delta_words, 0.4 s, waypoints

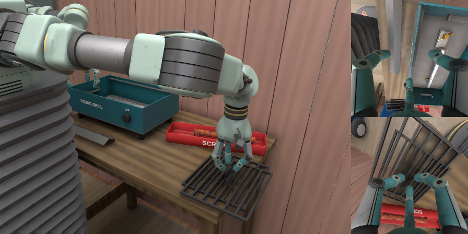R 162 434 652, 0 100 1, -85 0 53, 26, tips 0 -21 147, 18 11 147, -18 10 146. L -348 323 1032, 0 100 0, -6 0 100, 91, tips 0 54 147, 46 -27 147, -47 -27 147. Base. Camera 510, 1 41 91, 100 -2 0

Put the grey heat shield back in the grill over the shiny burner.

R right 0 open 1t500500500i500500500m500500500 L left 38 down 4 near 50 cw 26 open 1t500500500i500500500m500500500 B500500500
